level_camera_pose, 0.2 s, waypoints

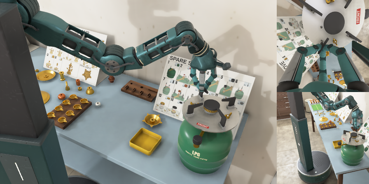R 244 605 825, 10 99 -5, -96 8 -27, 2, tips 0 -13 153, 7 4 152, -7 4 151. Base. Camera 928, 0 61 80, 100 0 0
R561651456510599495404508473002t500500500i500500500m500500500 B500500500

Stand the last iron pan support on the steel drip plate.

R562651457509599495404508473000t501514493i493490494m505490495
